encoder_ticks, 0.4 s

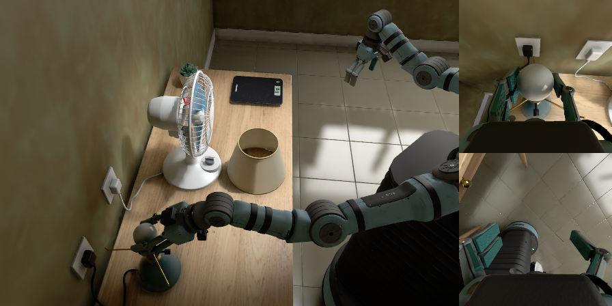R joints 69 0 46 0 -115 0, 551 -212 159, 0 0 -100, 0 -100 0, 120. L joints 52 59 38 27 -51 7, 456 782 222, 53 62 -59, 76 -65 0, 58. Torso joints 281. Camera 0 880 1047, 50 -40 -77, -63 -78 0
2838,2048,2567,2048,737,2048,120,2645,2722,2485,2353,1473,2129,58,281

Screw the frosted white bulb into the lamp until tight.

2840,2049,2563,2048,740,2048,120,2546,2792,2415,2849,1605,1672,55,281
